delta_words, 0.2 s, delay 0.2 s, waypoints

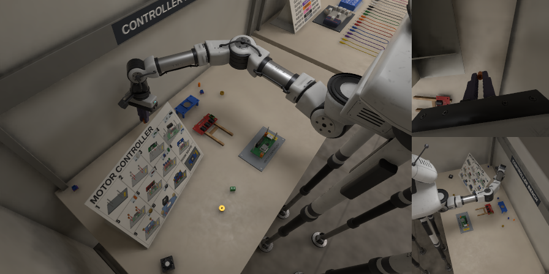R -234 765 608, -6 99 -13, -94 -1 35, 11. Base. Camera 900, 2 83 56, 100 -2 0

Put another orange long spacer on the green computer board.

R right 0 tipaway 0 close 11 B497481499
